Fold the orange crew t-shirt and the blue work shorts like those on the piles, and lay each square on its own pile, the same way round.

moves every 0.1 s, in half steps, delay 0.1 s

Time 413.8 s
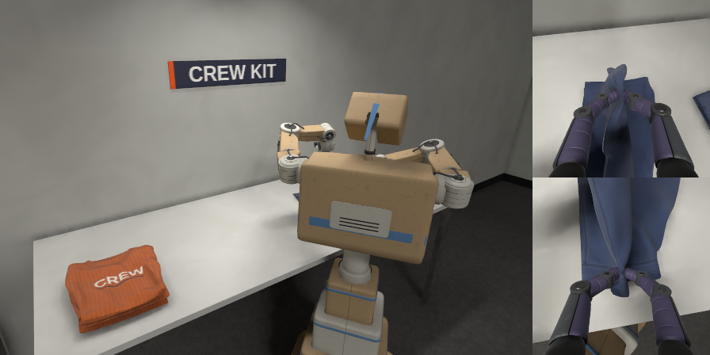C521 R599684603471588539595520525001t500493645i500510646e668599569 L570656682494574567594482528000t500508647i500491647e525594619

R474496479 L474496479t500482491i500525486 B513491500
R476498481 L474496481t500485493i500521489 B512491500
R478498483 L478496483 B511492500
R480496484 L480496484 B510492500
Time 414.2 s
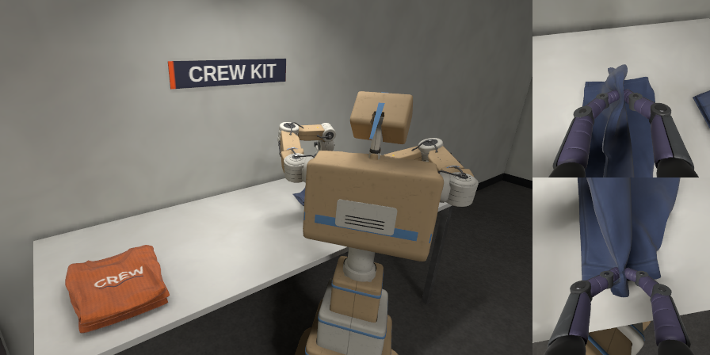C521 R599684603471588539595520525001t500493645i500510646e668599573 L569656682494574567594482528000t500508647i500491647e525593622

R484496486 L484496484 B509493500
R486498486 L487496486 B507495500
R487498488 L487496488 B506496500
R489496491 L489498491e492492497 B505496500
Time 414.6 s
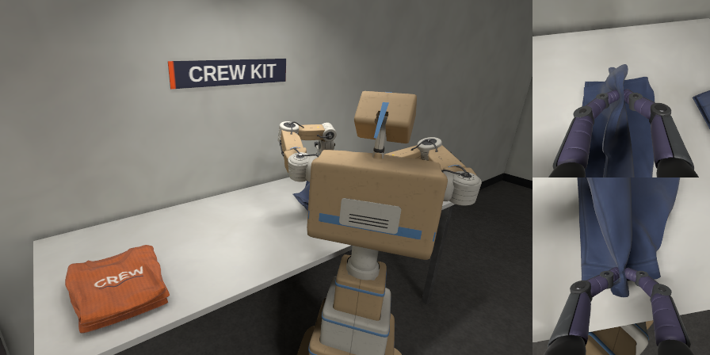C521 R599684603471588539595520525001t500493645i500510646e668599576 L570656682494574567594482528000t500508647i500491647e525593624

R495496493 L495496491e498492498 B503497500
hold
hold
hold
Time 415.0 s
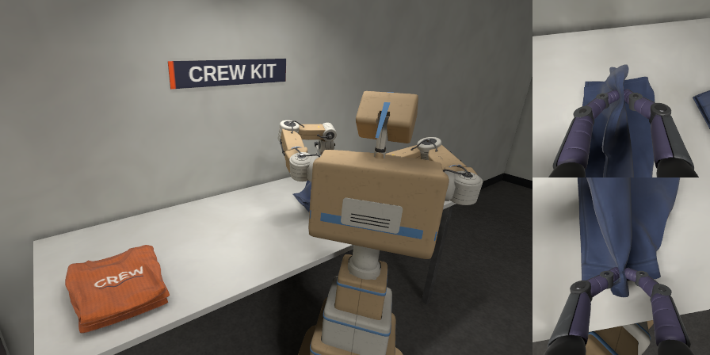C521 R599683603471588539595520525001t500493645i500510646e668599577 L570656682494574567594482528000t500508647i500491647e525592625

L500498498
hold
hold
hold
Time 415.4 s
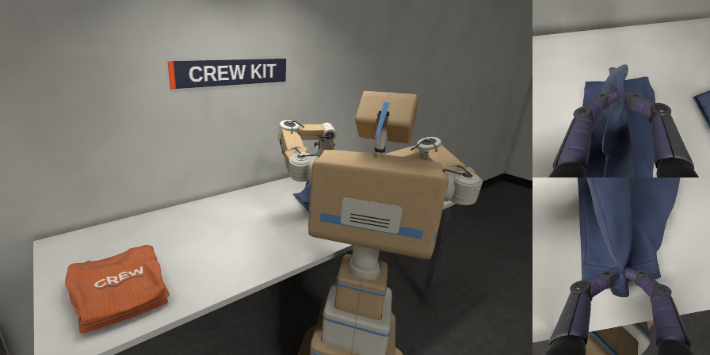C521 R599683603471588539595520525001t500493645i500510646e668599577 L570656682494574567594482528000t500508647i500491647e525592625

hold
hold
hold
R504500500498500502500 L512502503500500502500e520498502
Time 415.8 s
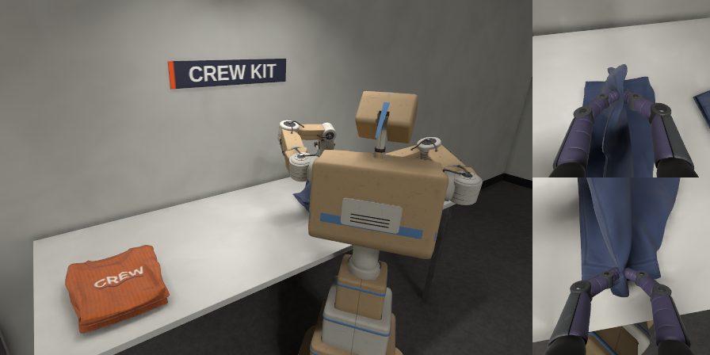C521 R599683603471588539595520525001t500493645i500510646e668599577 L570656682494574567594482528000t500508647i500491647e525592625

R506502503495498505500 L523508511500500504500e536494502
R509506505493496509500 L536516516499500506500e550504504
R513508506491496511500 L542522521499500508500e562522507
R513508508490496513500 L544528523499500508500e566526506
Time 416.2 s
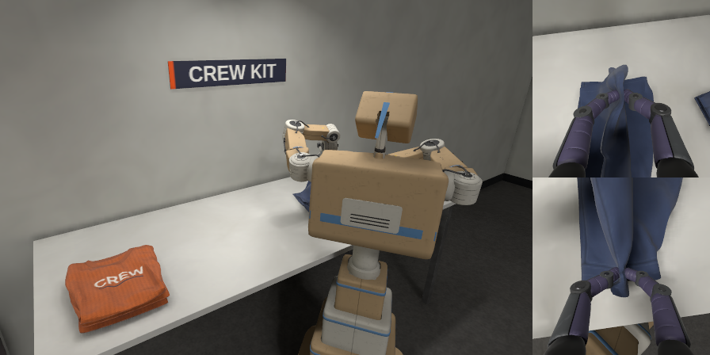C521 R600685604467588535593525525001t500493645i500510645e672600576 L575659685492574566595485529000t500508647i500491647e531592625

R511510507490496515500 L542528523499500508500t500483492i500523488
R509512507488496515500 L540532521499500508500t500481490i500527485
R509512507488496515500 L538534521499500508500t500478488i500531482
R509512505488496515500 L536538520499500508500t500476486i500534478
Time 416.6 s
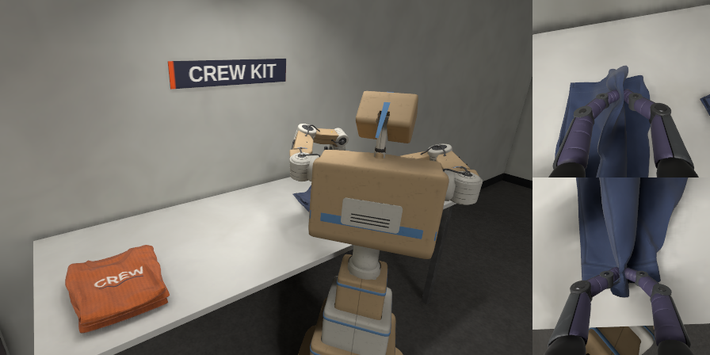C521 R602687606458587527590536525001t500493645i500510645e680605576 L583666690487575565595491529000t500508647i500491647e544596625

R511514505488496515500 L534540518499500508500t500473484i500537475
R509516505490496513500 L531544514499502508500t500471481i500540471
R507516505493496511500 L529546513t500476486i500534478
R505516505495496511500 L523548513502504502500t500480489i500529483
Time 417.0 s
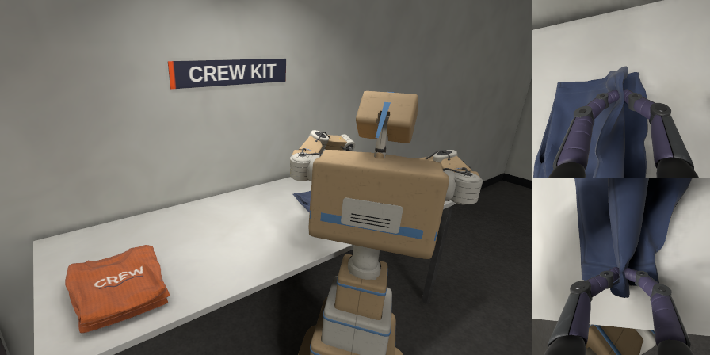C521 R604691608449584519585546525001t500493645i500510645e686611574 L589676695483575563596497529000t500507646i500492647e558604623

R505516505495498511500 L519550512500504500500t500485493i500521489
R506518503493498509500 L517552510500504500500
R504516502493498509500 L515552508500504500500
R502514502495498507500 L511544505
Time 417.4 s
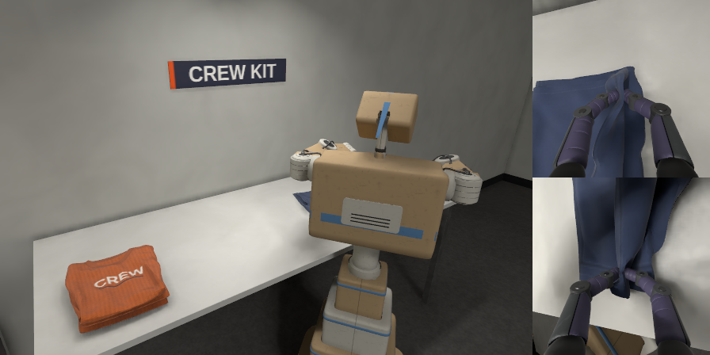C521 R604695609443581514582553524001t500493645i500510645e689615573 L594687698484576563596498527000t500508647i500491647e567613619

R502512500497498506500 L515532506502504498500e549558457
R502510498497498506500 L506530501502504500500e530544471
R500508498497498506500 L489532495t500484492i500524488e499528494
R498504500 L489518495t500485493i500522489e485516504
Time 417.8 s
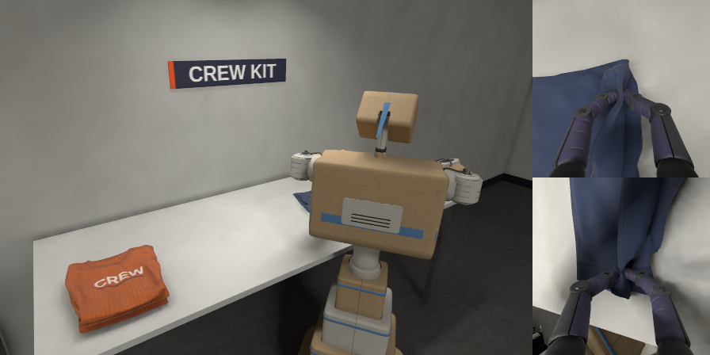C521 R605697609439579511579557524001t500493645i500510645e689619572 L596695699485576563597499525000t500508647i500491647e576623612

L495504495e487508507
Le494504501
L497496494500500500500
hold
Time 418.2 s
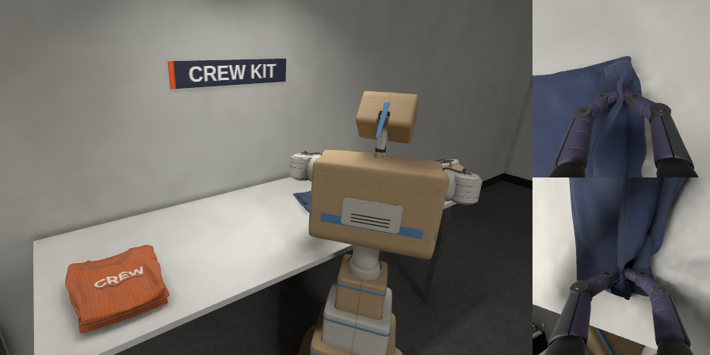C521 R605698610439578511578558524001t500492645i500510645e689620572 L596697700485576564597499525000t500508647i500491647e574625613

R500498498
hold
hold
R500498498498500500500t500523486i500468480 L495494493t500488494i500518491
R498498498t500504496i500488493 Lt500501497i500504496e493500505
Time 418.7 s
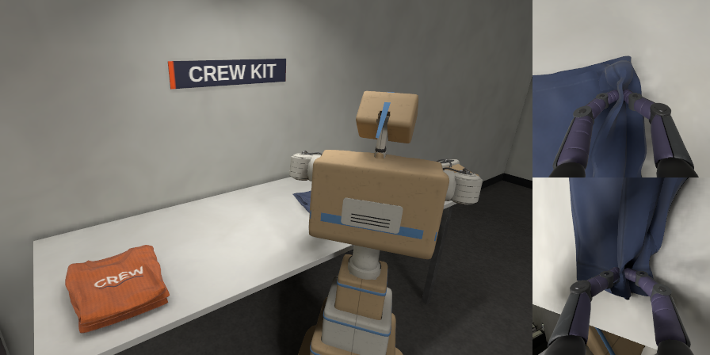C521 R605698610439578511578558524001t500492645i500510645e689620572 L596697700485576563597499525000t500508647i500491647e575625613

R496494498503500492500t500482500i500514500 L497494492t500515499i500487499e489500507
R493490495508500487500t500475501i500523502 Lt500520500i500481500e487500509
R491488495512500483500t500473501i500527502 L499492490t500520501i500479501
R492490497512500483500t500486500i500517501 L497492488t500510501i500488501e489502505
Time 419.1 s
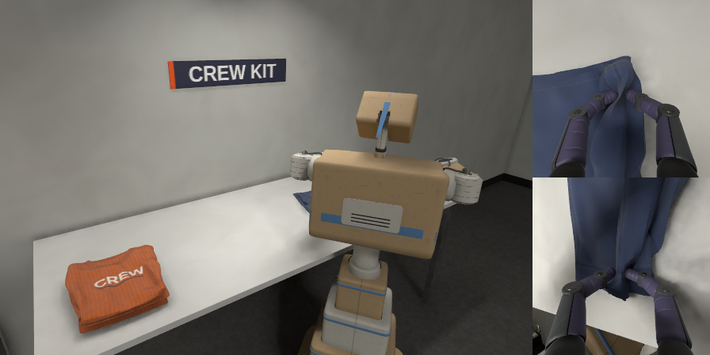C521 R604697609442581512581554525022t500479645i500518645e687618573 L596697699484576563597499525020t500519646i500483646e573625614

R494488497510500483500t500496500i500507500 L499492488t500503500i500496500e491500505
R494488497510500483500 L499494490t500499500e494502503
R493488495512500483500t500502500
R493490495512500485500t500501500i500499500 L497496492
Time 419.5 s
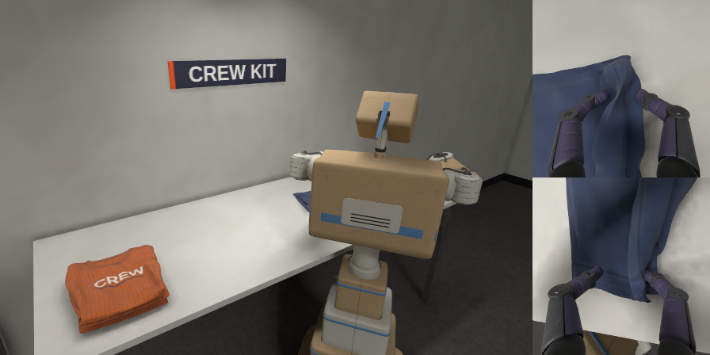C521 R603696609452586518586542528052t500465646i500534646e683613575 L596696699484576564597499525041t500529646i500472647e571625615

R496492498507500491500
R498496498
R502498498500500498500
hold
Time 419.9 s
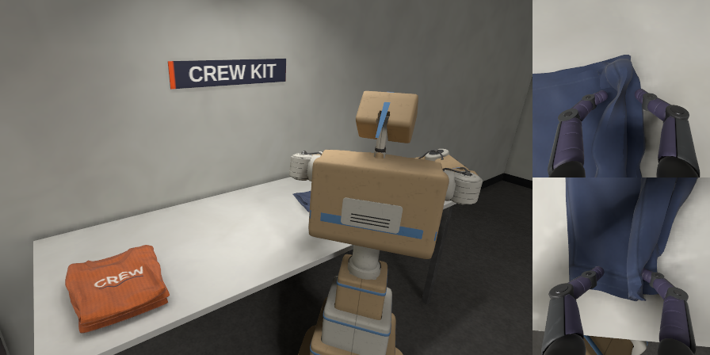C521 R602695609458588523589534530051t500466646i500533646e679610576 L596697698485576563597499525040t500528646i500472647e570625616

hold
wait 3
R496500502500502498500 L499496490
R493504507502504496500 L499496488
R490510513503506494500 L498496486
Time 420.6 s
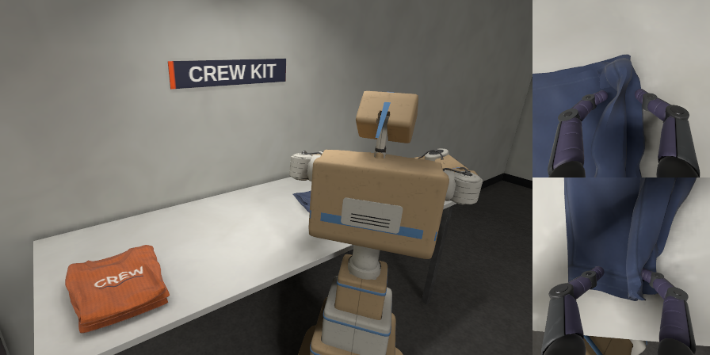C521 R602695610459588523589534530050t500466646i500533646e678610576 L597697698485576563597499525040t500528646i500472647e570625616

R490512517505508495500 L498498484
R491510521505508493500 L500498480
R497508524505506493500 L500498480
R501504524505504493500 L500498484
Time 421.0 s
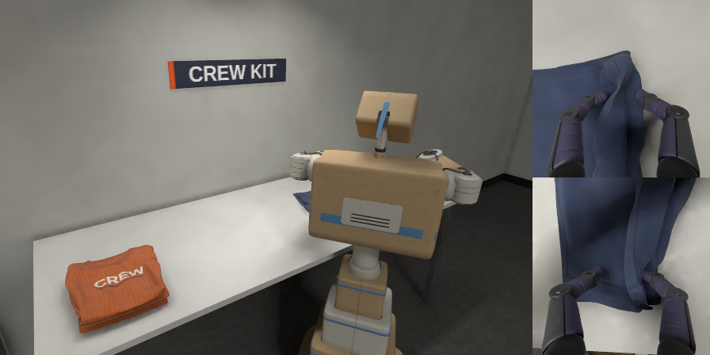C521 R600698613464589527592529526050t500466646i500533646e672611577 L597697696485576564597499525040t500528646i500472647e567625617

R506502519503504494500 L502498486
R508500515 L503498488
R507500509502502498500 L501496490
hold
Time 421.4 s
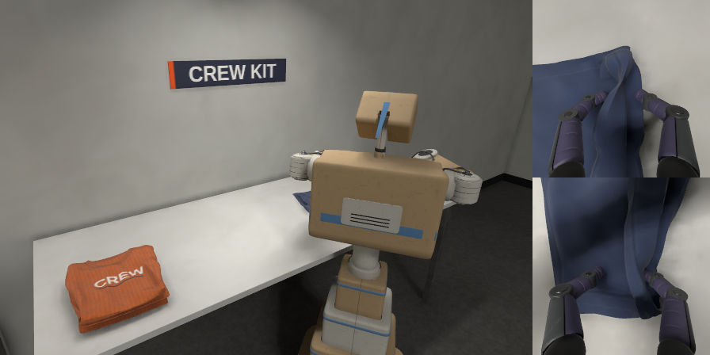C521 R601699618468590529594525524049t500466646i500532646e668611577 L597697694485576564597499525040t500528646i500472647e566625618

R502498500i500502501
hold
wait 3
Ri500503500 L499496494
hold
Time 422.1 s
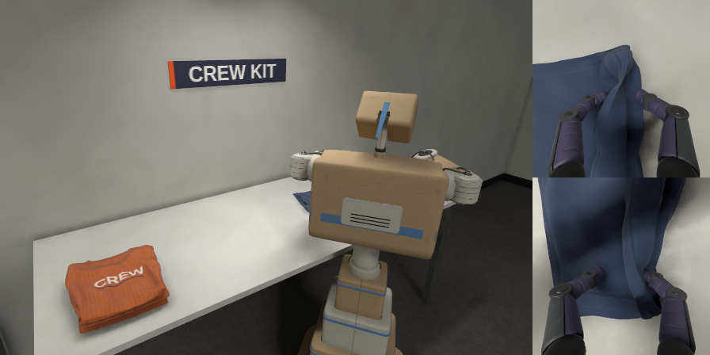C521 R602699619469590530594524524049t500466646i500532647e668611577 L598697694485576563597499525040t500528646i500472647e566625618

L499494494
Ri500503501
Ri500503501
hold
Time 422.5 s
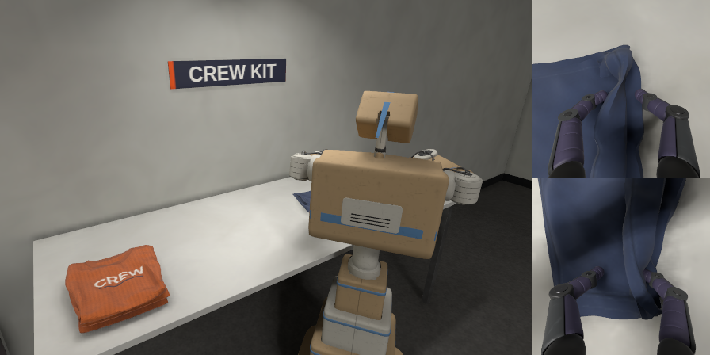C521 R602699619469590530594524524050t500466646i500533646e668611577 L598697693485576564597499525040t500528646i500472647e566625618

B502496500
B509485500
Ri500504500 B517472500
B522463500
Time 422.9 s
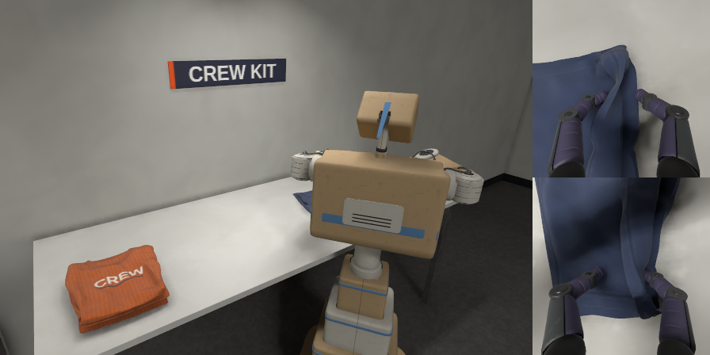C521 R605699620469590530594524524050t500466646i500533647e671611578 L601697694485576564597498525040t500528646i500472647e569625618

B522461500
Ri500504501 B519467500
B511481500
hold
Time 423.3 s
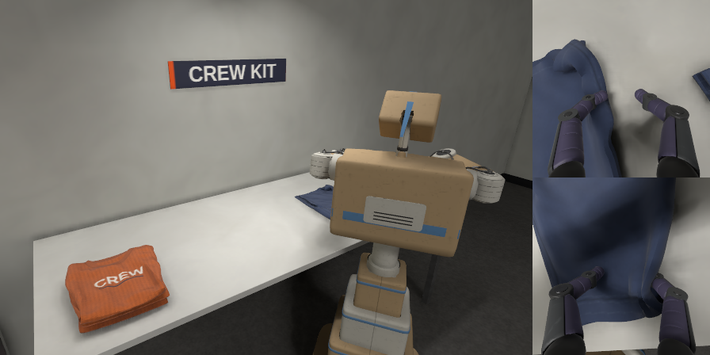C521 R623699623468590530594525524050t500466646i500533646e688611580 L619697697484576563597499525040t500528646i500472647e585625621

Ri500504501
hold
hold
hold
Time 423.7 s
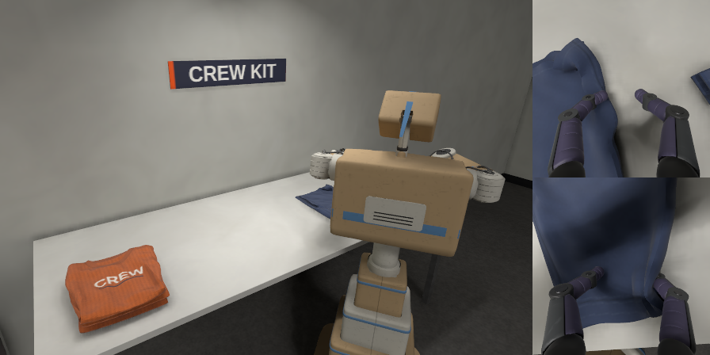C521 R622699622469590530594524524052t500466646i500535647e689611581 L618697697485576564597499525040t500528646i500472647e587625622

hold
Ri500502500
hold
hold
R500498498i500501500
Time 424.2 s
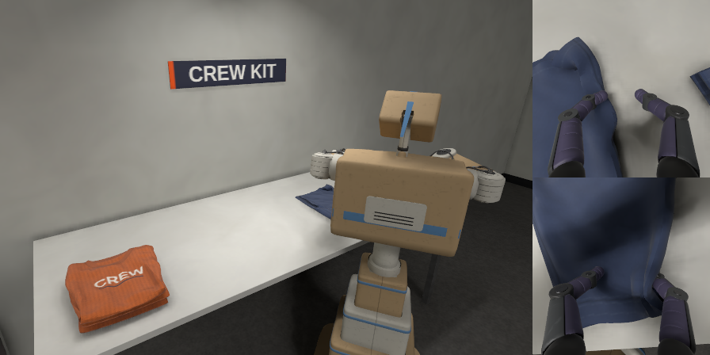C521 R623699623469590530594524524051t500466646i500534647e689611581 L619697697485576563597499525040t500528646i500472647e587625621

R500496498
R506490501 L498486496
R515482506 L499472494
R533478512i500499500 L497458492
R550478516 L497450488
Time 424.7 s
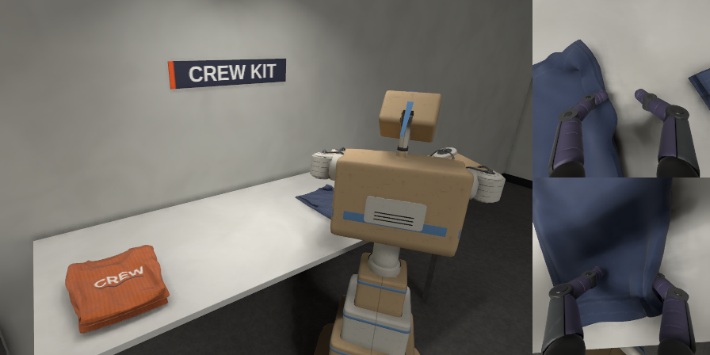C521 R624698623469590530594524524052t500466646i500534647e690610581 L619695697485576564597499525040t500528646i500472647e586623622

R548470516 L494444481
R533458512 L493438475
R519446510 L489438473
R513438510500502498500 L487440472498502502500
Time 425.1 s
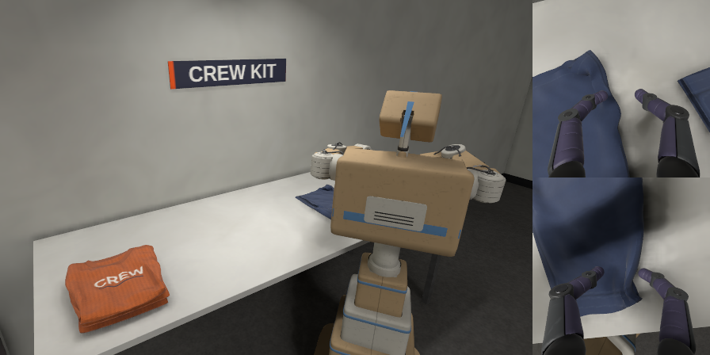C521 R632692627469590530594525524051t500466646i500534647e697606580 L618685694485575564597498525040t500528646i500472647e582618625

R515436508498510496500 L489442471494510501500
R524438505495520491500 L493442471490520501500e469452510
R532440500493526489500 L493444471488526503500e462440514
R541444497493528489500 L491448471486526502500e463440508
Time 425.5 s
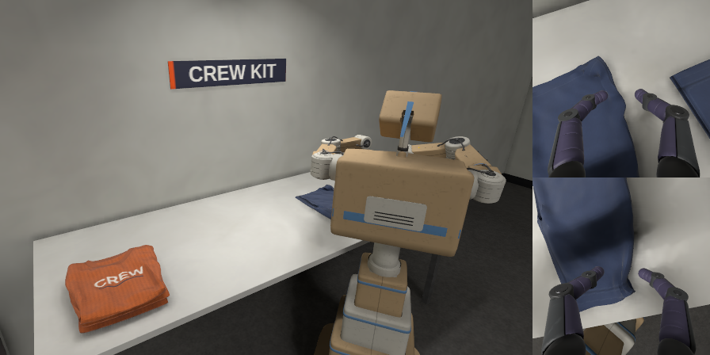C521 R636680629473591531596522518051t500466646i500534647e698597579 L617673689490577563598499517040t500528646i500472647e575611628

R545452491493526489500 L493454473486524502500e469450504
R550456488495524489500 L497456475488524503500e470456500
R554462482495522489500 L499462476488524501500e472456499
R557466478495520491500 L501466478488522501500e478462497
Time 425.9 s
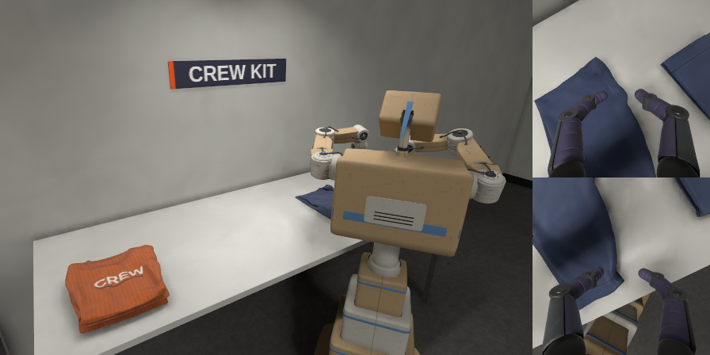C521 R645670628486594531599516499051t500466646i500534647e698589577 L615664684499582557600501499040t500528646i500472647e567600629

R557468477495520491500 L500470480490520501500e482464496
R557472478495520491500 L500474482490518501500e487466494
R559478477495518491500e516466482 L500478482490518501500e487472494
R559480475495518493500e520466480 L502480484492518501500e489478495
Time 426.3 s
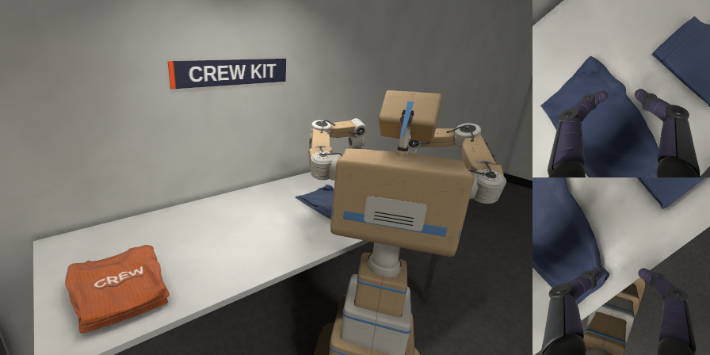C521 R657664624496595530598509484051t500466646i500534647e703584574 L616658680507586551599501485040t500528646i500472647e562592628

R558484473497516494500e521468478 L504484484492518501500e492484497
R562486473497516494500e521472478 L504486484492518501500e494486497
R558490473495514493500e522478482 L504488486492514501500e496490496
R553492474495512493500 L503492488494512501500e498488496
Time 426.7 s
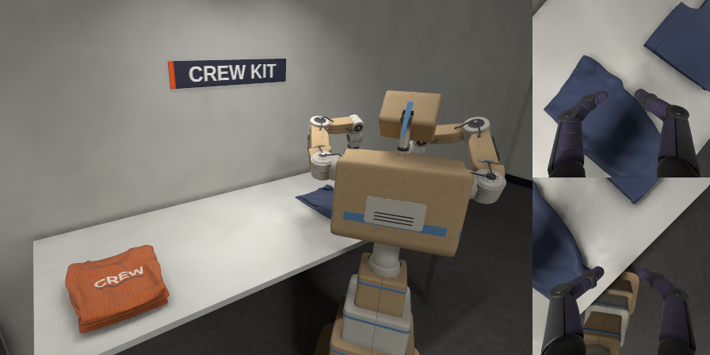C521 R669661619503596527596504472051t500466646i500534647e708576569 L616655677512589544596501472040t500528646i500472647e559588627

R543494479496510496500 L503494492496510500500e500488496
R532496484498508496500 L503496492496508500500e502490496
R519498490
hold
